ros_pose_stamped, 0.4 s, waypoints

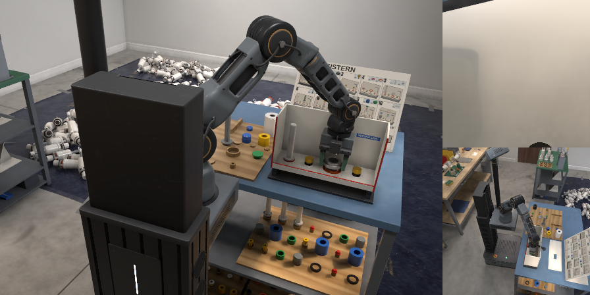R 377 -349 83, 0 0 -100, -4 -100 0, 57. Base. Camera -730 -365 701, 83 29 -48, 35 -94 3
pose: {position: {x: 0.3766, y: -0.3495, z: 0.0833}, orientation: {x: 1.000, y: -0.020, z: -0.002, w: 0.000}}
gripper: {position: 0.0567}
base: {forward: 0.0000, left: 0.0000, turn_left: 0.000}

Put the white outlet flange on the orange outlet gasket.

pose: {position: {x: 0.3766, y: -0.3496, z: 0.0732}, orientation: {x: 1.000, y: -0.020, z: -0.002, w: 0.001}}
gripper: {position: 0.0458}
